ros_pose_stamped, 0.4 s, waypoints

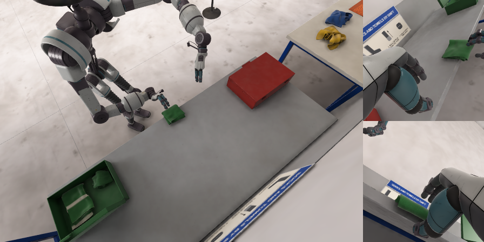R 565 -122 822, 79 -57 -21, 18 -11 98, 66, tips 21 15 153, 30 101 154, 5 101 154. L 752 107 975, 5 -17 -98, -24 96 -17, 48, tips 21 -24 154, 30 -92 155, 6 -93 155. Base. Camera 966 -697 1988, -20 38 -90, 95 32 -7
right_pose: {position: {x: 0.5654, y: -0.1222, z: 0.8222}, orientation: {x: 0.691, y: 0.360, z: 0.283, w: 0.560}}
right_gripper: {position: 0.0656}
right_thumb: {thumb_x: 0.0212, thumb_y: 0.0149, thumb_z: 0.1533}
right_index: {index_x: 0.0303, index_y: 0.1008, index_z: 0.1543}
right_middle: {middle_x: 0.0055, middle_y: 0.1009, middle_z: 0.1543}
left_pose: {position: {x: 0.7519, y: 0.1073, z: 0.9752}, orientation: {x: -0.122, y: 0.989, z: -0.086, w: 0.013}}
left_gripper: {position: 0.0484}
left_thumb: {thumb_x: 0.0214, thumb_y: -0.0237, thumb_z: 0.1537}
left_index: {index_x: 0.0297, index_y: -0.0923, index_z: 0.1548}
left_middle: {middle_x: 0.0063, middle_y: -0.0927, middle_z: 0.1547}
base: {forward: 0.0000, left: 0.0000, turn_left: 0.000}

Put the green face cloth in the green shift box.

right_pose: {position: {x: 0.5918, y: -0.1409, z: 0.8233}, orientation: {x: 0.692, y: 0.357, z: 0.281, w: 0.561}}
right_thumb: {thumb_x: 0.0213, thumb_y: 0.0147, thumb_z: 0.1533}
right_index: {index_x: 0.0303, index_y: 0.1010, index_z: 0.1543}
left_gripper: {position: 0.0488}
left_thumb: {thumb_x: 0.0214, thumb_y: -0.0232, thumb_z: 0.1536}
left_index: {index_x: 0.0298, index_y: -0.0930, index_z: 0.1549}
left_middle: {middle_x: 0.0063, middle_y: -0.0928, middle_z: 0.1547}
